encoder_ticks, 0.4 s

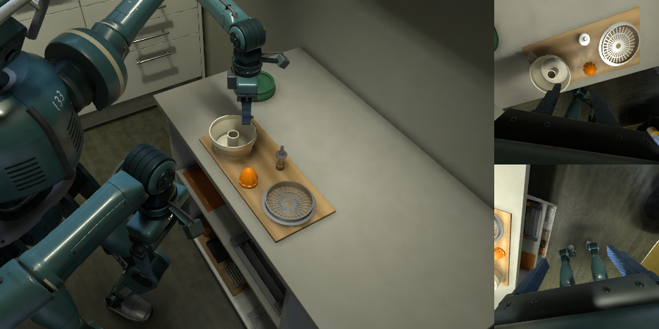R joints 102 22 -84 100 -77 98 -101, 414 -42 243, 0 0 -100, 0 -100 0, 110. L joints -10 114 12 116 112 -81 56, 364 383 219, 1 -1 -100, 47 -88 1, 58. Torso joints 367. Base. Camera 722 -364 933, -28 61 -74, 89 45 2
3205,2304,1092,3183,1167,3166,896,110,1932,3340,2188,3363,3322,1131,2689,58,367,0,0,2048

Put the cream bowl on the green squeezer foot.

3205,2304,1092,3184,1166,3166,896,110,2223,3281,1835,3436,3227,1158,2826,58,367,0,0,2048
